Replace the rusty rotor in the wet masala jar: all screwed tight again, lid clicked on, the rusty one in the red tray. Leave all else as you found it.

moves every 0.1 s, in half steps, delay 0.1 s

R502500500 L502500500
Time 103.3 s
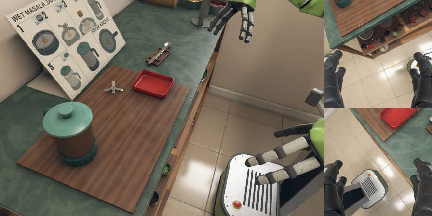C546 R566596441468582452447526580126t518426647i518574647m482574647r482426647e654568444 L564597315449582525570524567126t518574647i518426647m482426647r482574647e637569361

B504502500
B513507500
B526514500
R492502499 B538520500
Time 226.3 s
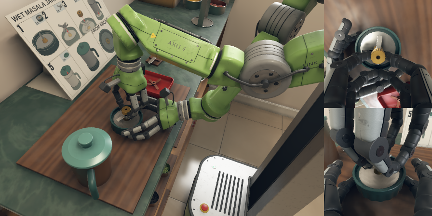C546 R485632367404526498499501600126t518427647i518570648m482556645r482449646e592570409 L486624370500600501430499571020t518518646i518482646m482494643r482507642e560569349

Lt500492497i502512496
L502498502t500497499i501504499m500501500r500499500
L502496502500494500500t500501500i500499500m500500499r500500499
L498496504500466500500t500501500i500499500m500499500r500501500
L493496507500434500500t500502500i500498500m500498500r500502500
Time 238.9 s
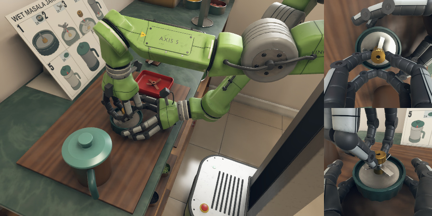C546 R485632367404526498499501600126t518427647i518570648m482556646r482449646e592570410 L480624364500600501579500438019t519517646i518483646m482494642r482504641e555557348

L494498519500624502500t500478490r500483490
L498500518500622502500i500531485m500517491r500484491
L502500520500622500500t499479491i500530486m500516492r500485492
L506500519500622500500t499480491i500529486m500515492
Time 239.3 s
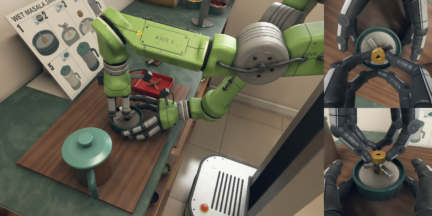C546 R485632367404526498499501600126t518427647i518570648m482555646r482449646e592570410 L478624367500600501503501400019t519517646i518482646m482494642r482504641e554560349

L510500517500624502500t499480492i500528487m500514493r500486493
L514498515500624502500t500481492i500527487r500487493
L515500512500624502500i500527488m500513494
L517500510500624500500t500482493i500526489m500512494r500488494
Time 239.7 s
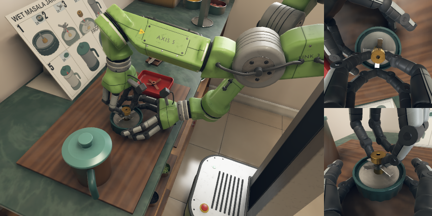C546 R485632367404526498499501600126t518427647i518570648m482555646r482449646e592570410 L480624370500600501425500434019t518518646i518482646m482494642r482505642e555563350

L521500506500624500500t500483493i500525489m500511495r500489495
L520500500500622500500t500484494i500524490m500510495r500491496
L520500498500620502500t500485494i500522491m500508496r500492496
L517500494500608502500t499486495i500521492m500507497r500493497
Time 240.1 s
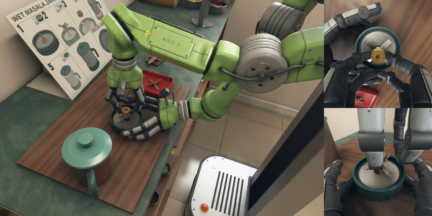C546 R485632367404526498499501600126t518427647i518570648m482556646r482449646e592570410 L483624371500600501401500515019t519518646i518482646m482494642r482505642e557566350

L513500494500590500500t499487495i500519492m500506497r500494497
L507500495500554500500i500518493m500505498r500495498
L504500500500522500500t500488495i500517493m500504498r500496498
Lt500489496i500516494m500503499r500497499
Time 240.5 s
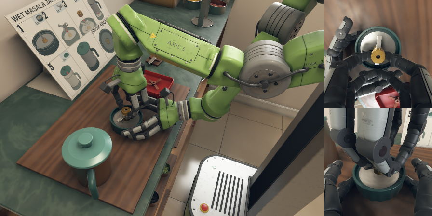C546 R485632367404526498499501600126t518427647i518570648m482556645r482449646e592570410 L486624370500600501428499570020t518518646i518482646m482493643r482505642e560569349

hold
Lt500492497i500512496m500502499r500498499
L502498500t500497499i500504499m500501499r500499499
L500496502500494500500t500501500i500499500m500499500r500501500
L496496504500466500500t500501500i500499500m500499500r500501500
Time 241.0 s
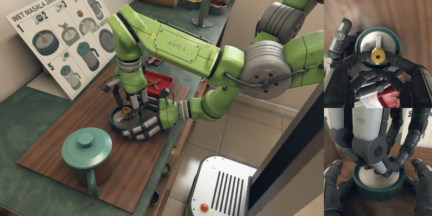C546 R485632367404526498499501600126t518427647i518570648m482556646r482449646e592570410 L486624370500600501429499571021t519519647i518481647m482492643r482506642e560569349

L493498507500432500500t500502500i500498500m500498500r500502500
L489498507500400500500t500502500i500498500m500498500r500503500
L485498506500384498500t500505500i500496500m500492501r500508501
L482498502500376498500i500496500m500489503r500512503
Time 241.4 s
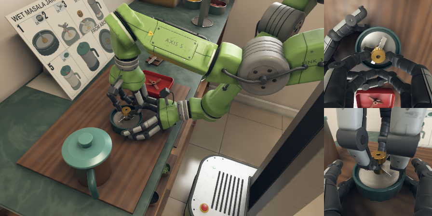C546 R485632367404526498499501600126t518427647i518570648m482555646r482449646e592570410 L484624371500600501403500525027t519521647i518479647m482490643r482508643e558567350

L482498498500374500500t500502500i500498500m500489503r500512503
L485500494500374500500m500492503r500510503
L487498491500374500500m500495501
L488498487500374500500r500504501
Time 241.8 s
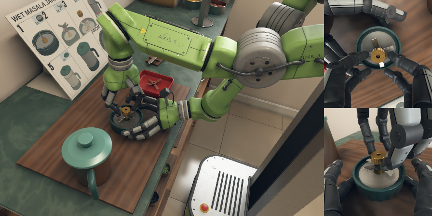C546 R485632367404526498499501600126t518427647i518570648m482555646r482449646e592570410 L480624371500600501419501441033t519524647i518476647m482479646r482521646e555563350

L490498485500376500500m500498500
L494500483500376498500
L500500482500374498500
L504500483500374500500
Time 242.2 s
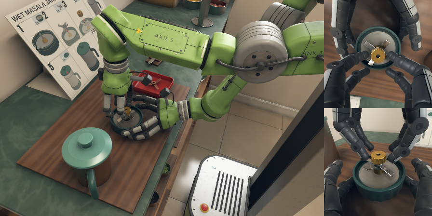C546 R485632367404526498499501600126t518427647i518570648m482556646r482449646e592570410 L478624367500600501495501400032t519524647i518476647m482477646r482523646e553559350

L508500483500376500500
L510498485500376500500
L515498486500374498500
L517498492500374498500
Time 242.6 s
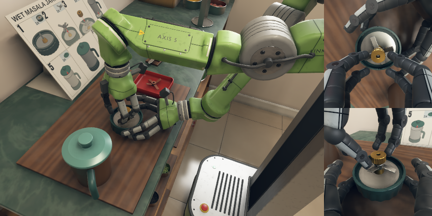C546 R485632367404526498499501600126t518427647i518570648m482556646r482449646e592570410 L480624364500600501574501433032t519524647i518476647m482476646r482524646e555556348

L519500494500374498500
L520500498500374500500
L520498502500374500500
L519498508500376500500
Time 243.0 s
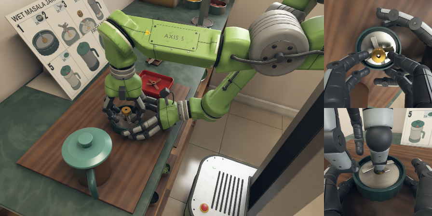C546 R485632367404526498499501600126t518427647i518570648m482556646r482449646e592570410 L483624363500600501599500516032t519524647i518476647m482476646r482524646e558552348

L517500512500376498500
L516500514500374498500
L512498517500374498500
L508500517500374500500
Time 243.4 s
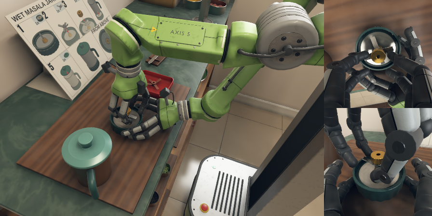C546 R485632367404526498499501600126t518427647i518570648m482556646r482449646e592570410 L487624365500600501550499587032t519524647i518476647m482476646r482524646e561549348

L504498520500378500500
L502498518500390500500
L498498514500408500500
L499500508500444500500
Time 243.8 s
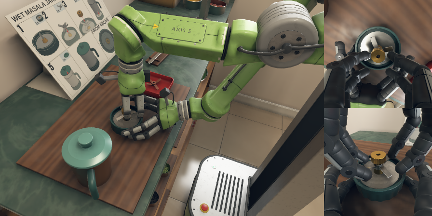C546 R485632367404526498499501600126t518427647i518570648m482556646r482449646e592570410 L487624368500600501471499596032t519524647i518476647m482476646r482524646e561548349

hold
hold
hold
hold
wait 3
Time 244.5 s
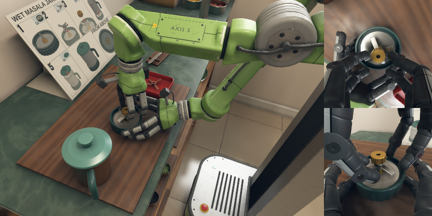C546 R485632367404526498499501600126t518427647i518570648m482556646r482449646e592570410 L487624369500600501456499590032t519524647i518476647m482476646r482524646e560548349

L502500502t500495500i500506500m500504500r500495500
hold
Lt500495500m500504500
Lt500499500i500502500m500501500r500499500
Lt500484494i500523490m500522491r500479491
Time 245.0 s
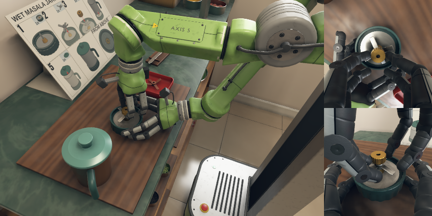C546 R485632367404526498499501600126t518427647i518570648m482556646r482449646e592570410 L487624369500600501456499590024t519520647i518480647m482480646r482519646e560548349

L502500500500506500500t500471485i500541475m500539477r500461477
L504500496500534500500t500466479i500547467m500543470r500457470
L505498491500568500500t499472484i500541475m500525484r500475484
L502498486500598500500t499475488i500536481m500520490r500480489
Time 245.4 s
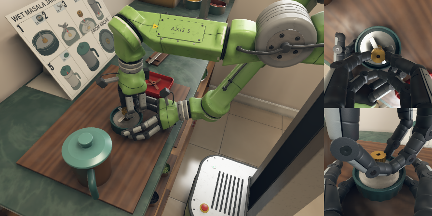C546 R485632367404526498499501600126t518427647i518570648m482556646r482449646e592570410 L487624369500600501464499593018t519517646i518482646m482495640r482505640e561548349

L500498482500616502500t499478490i500533483m500517492r500483492
L496498482500624502500t500479491i500532485m500516493r500484493
L494498483500626502500t501481492i500529487m500513494r500486494
L488498487500628500500t501483493i500525489m500510495r500490495
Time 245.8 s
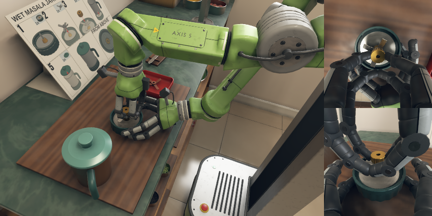C546 R486632367404526498499501600126t518427647i518570648m482556646r482449646e592570410 L487624365500600501539499592019t518517646i518482646m482495641r482505642e561551348

L487498489500628500500t500487495i500521492m500506497r500494497
L483498494500626502500t500490496i500516494m500502499r500498499
L484498498500626502500t500492498i500513496m500499501r500501501
L482498502500626502500t500493498i500511496m500497501r500503501
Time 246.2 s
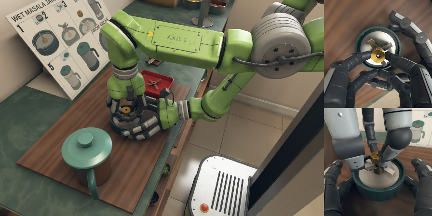C546 R485632367404526498499501600126t518427647i518570648m482556645r482449646e592570410 L484624363500600501596499527020t519518646i518482646m482494642r482506642e559554347

L483498506500624502500t500493498i500510497m500497501r500503501
L487498510500612502500t500494498i500509497m500496501r500504501
L491500511500596500500t500495499i500507498m500495502r500505502
L493500507498576500500t499495499m500495502
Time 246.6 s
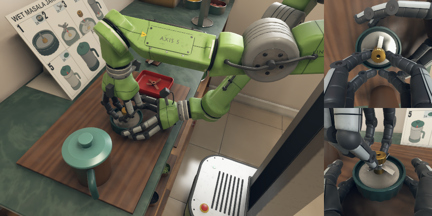C546 R485632367404526498499501600126t518427647i518570648m482555646r482449646e592570410 L481624364500600501583501445021t519519647i518481647m482491643r482509643e556557348

L493498505498556502500t499495498m500498501r500502501
L496500502500532502500
Li500505498m500499500r500501500
Li500506498
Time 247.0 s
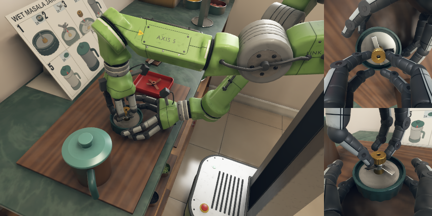C546 R485632367404526498499501600126t518427647i518570648m482556645r482449646e592570410 L479624365500600501554501416021t519519647i518482647m482487645r482512645e555558349

Lt500492498i500511497m500504499r500496499
Lt500493498i500510497m500505498r500495498
L502496500t500498499i500503499m500502499r500498499
Lt500501500i500499500m500497501r500503501
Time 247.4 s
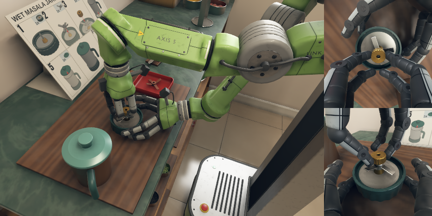C546 R485632367404526498499501600126t518427647i518570648m482555645r482449646e592570410 L479624365500600501553501415021t519518647i518482647m482490644r482509644e555558349

L502496500t500502500i500498500m500495502r500505502
Lt500502500i500498500m500495501r500505501
L502496500500492500500t500503500i500498500m500496501r500505501
L502498500500484500500t500502500m500497500r500503500
